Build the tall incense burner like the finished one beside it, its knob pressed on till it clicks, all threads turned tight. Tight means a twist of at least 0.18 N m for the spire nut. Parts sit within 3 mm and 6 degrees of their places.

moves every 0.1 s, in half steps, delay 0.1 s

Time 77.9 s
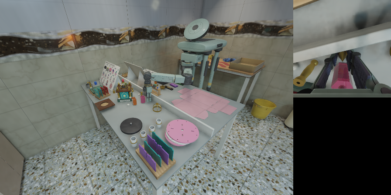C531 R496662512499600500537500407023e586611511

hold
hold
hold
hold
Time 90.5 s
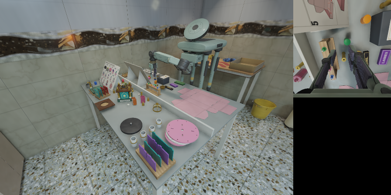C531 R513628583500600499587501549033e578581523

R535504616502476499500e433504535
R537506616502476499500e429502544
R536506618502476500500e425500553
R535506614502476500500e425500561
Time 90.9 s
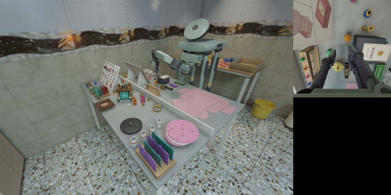C531 R522629612500600500575500566033e564582530

R536508612502478500500e419514568
R529520596502480499500e430516565
R523540574502484499500
R513550545502490500500
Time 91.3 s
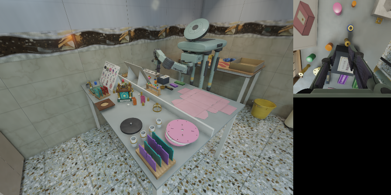C531 R529633634500600500564500577033e548583545

R505548520
R501534504
R500516498
hold
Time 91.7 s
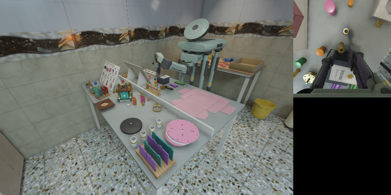C531 R530641638500600500562500579033e544584549

hold
hold
hold
R499530498
R499558496
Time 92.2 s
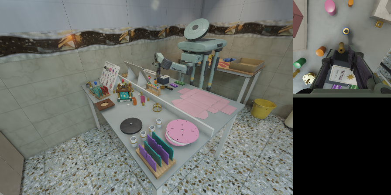C531 R530642638499600500562500579033e544585548

R499564496
R500554498
R500536500500500500500
R500522500500500500476
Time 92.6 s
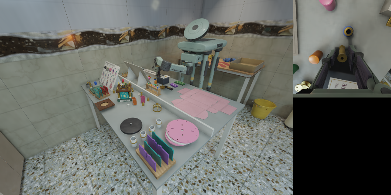C531 R530655637500600500562500579033e542589547

R500510500500500500500
R500504500
hold
hold
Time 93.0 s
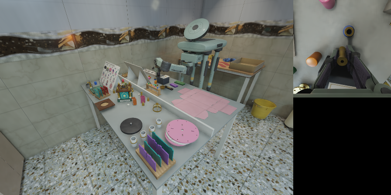C531 R530657637500600500562500579018e542591547

hold
hold
hold
R500448500
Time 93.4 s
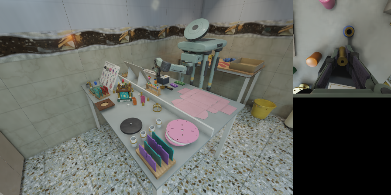C531 R530657637500600500562500579018e542591547

R499398498500498500500e516464500
R497386487500494500500
R495402470502488500500
R488424439504474501500
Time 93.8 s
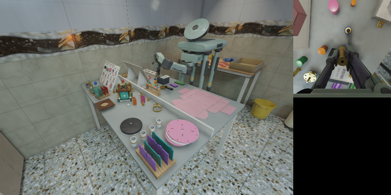C531 R529638635499600501559500581018e545585547

R483444413504462501500
R479456394506456501500
R479464387508452502500
R479466385508450502500e589516432
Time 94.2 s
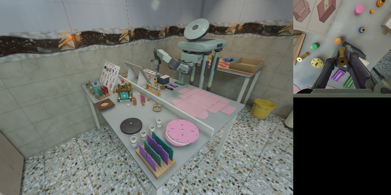C531 R526626616497600505534496594017e560582533

R479466385508450502500e584516445
R477468387508452500500
R477468385508452500500
R477478385504456499500
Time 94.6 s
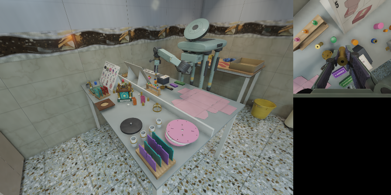C531 R521619591494599511498489599017e579586520

R478488383503458497500
R479504385501464496500
R478516383497466495500
R480524384495470495500
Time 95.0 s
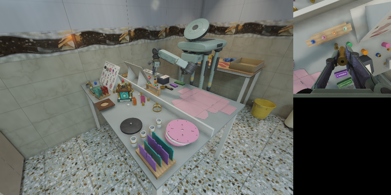C531 R516617566493599512468487594017e592588515

R479526385495472495500
R479526379493470494500
R478526381493470494500e501512496
R478526383493470494500
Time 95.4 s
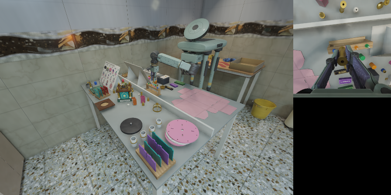C531 R511623540496600507447492585017e597590513

R478528383495470497500
R478526383493470496500
R479528385493472496500
R481542404492476498500
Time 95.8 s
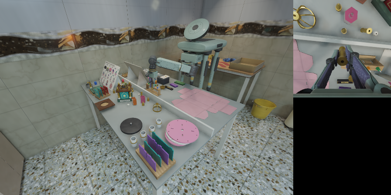C531 R507628514498600503429497571017e595592513

R485562428494482499500
R490584458496488499500
R492598482
R495588497
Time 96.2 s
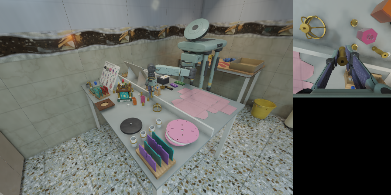C531 R505644501500600501421499561017e593598512

R498568500
R500542502
R500520502
hold
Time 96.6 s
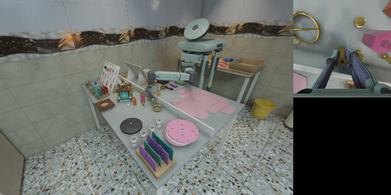C531 R504657501499600500421499562017e594605510

hold
hold
R500500500500500500516
hold
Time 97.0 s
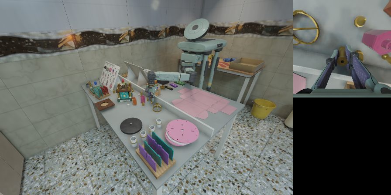C531 R504657501499600500421499562018e594605510

hold
hold
hold
hold
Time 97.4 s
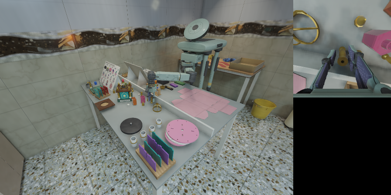C531 R504657501499600500421499562034e594605510

R500472502
R499424504
R501398519
R504408542
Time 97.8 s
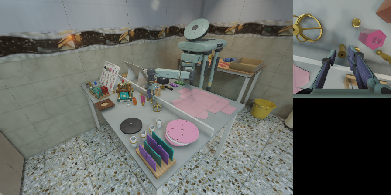C531 R504646501499600500421499562034e594602511

R503432569500502498516
R505452594502504499500
R507462611502504499500e499482506
R508466615502502499500
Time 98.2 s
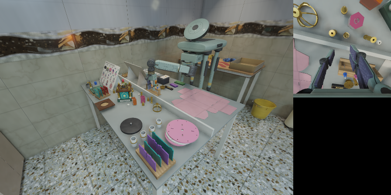C531 R505632518500600501422499563046e594593513

R507468619504504499500
R507468619504504499500
R507468621505504497500
R505468619
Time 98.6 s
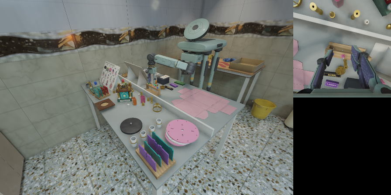C531 R507625544500600502424499565050e591588515

R506468617504504499500
R507468613
R506476592502502499500
R502482566502502499500
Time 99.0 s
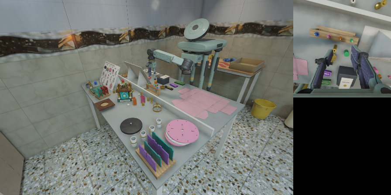C531 R509618569501600503426498567050e584581520

R501490537
hold
hold
hold
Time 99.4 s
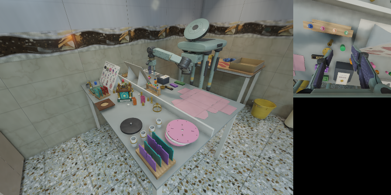C531 R509616576501600504426498567050e580578523

R500500500
hold
B498497500
B495490500
B491483500
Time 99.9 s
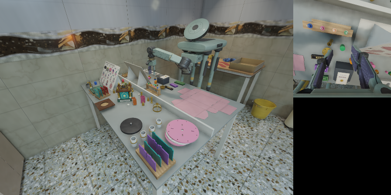C531 R509617576501600505426498567050e581578524

B487476499
B484471499
B482467500
B480463500
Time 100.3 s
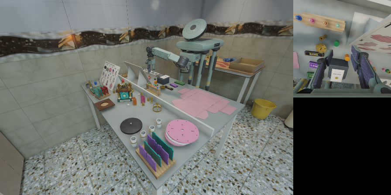C531 R507617589501600505426498567050e579578534

B479461500
B478460499
B479460499
B480462500
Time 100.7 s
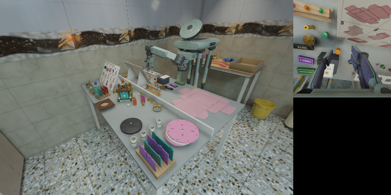C531 R504617606501600504426498567050e576578553

B481465500
B482468500
B485473499
B488478499
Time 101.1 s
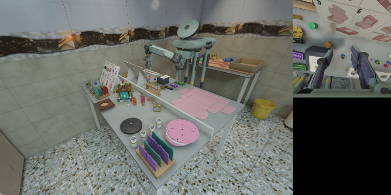C531 R502616625501600504426498567050e573578571

B492484500
B496491500
hold
hold
